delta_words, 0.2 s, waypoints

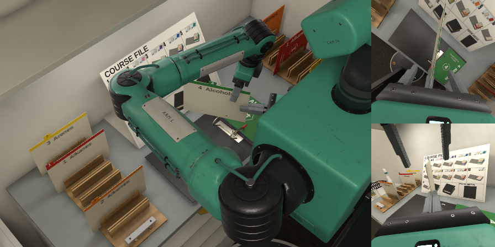R 182 1054 869, -96 10 27, 27 1 96, 0. L 152 967 877, -17 98 5, 27 0 96, 81. Base. Camera 2086, 0 79 61, 100 0 0

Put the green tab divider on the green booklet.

R right 19 down 5 away 9 tipnear 6 cw 3 tipleft 3 close 1 L up 20 tipaway 0 open 29 B500500500
